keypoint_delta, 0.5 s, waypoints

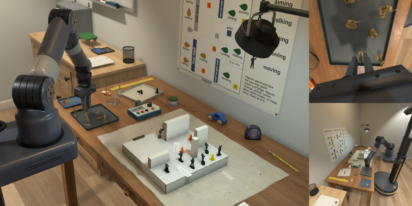R -338 821 1560, 0 100 -1, -57 -1 -82, 19. Base. Camera 861, 1 45 89, 100 -2 0

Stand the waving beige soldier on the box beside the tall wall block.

R500504499497501497502501505 B500500500
